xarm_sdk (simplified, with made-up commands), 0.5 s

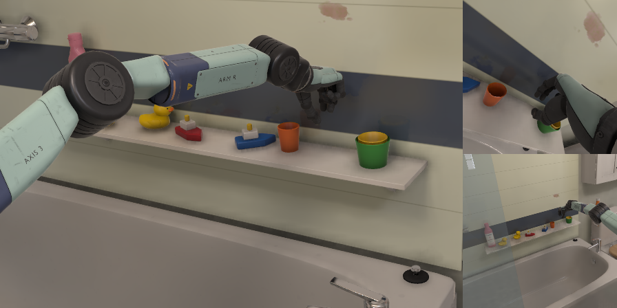R 734 -577 104, 27 -21 -94, 73 -60 34, 25, tips 15 27 124, 24 67 126, 7 66 125, -10 40 65, -22 38 59. Camera -672 -415 612, 92 2 -38, -2 -100 -9
arm.set_servo_cartesian([734.2, -577.2, 104.2, 160.2, -0.5, 50.7])
arm.set_gripper_position(219)
arm.move_thumb(14.9, 26.8, 124.2)
arm.move_index(23.7, 66.7, 125.6)
arm.move_middle(6.8, 66.4, 124.9)
arm.move_ring(-9.9, 39.7, 65.4)
arm.move_little(-21.6, 38.4, 59.0)

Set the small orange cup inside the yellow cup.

arm.set_servo_cartesian([786.7, -508.3, 94.3, 160.4, -0.1, 56.3])
arm.set_gripper_position(222)
arm.move_thumb(14.8, 26.9, 124.2)
arm.move_index(23.7, 66.6, 125.7)
arm.move_middle(6.7, 66.3, 125.0)
arm.move_ring(-10.0, 39.7, 65.6)
arm.move_little(-21.1, 38.4, 58.4)
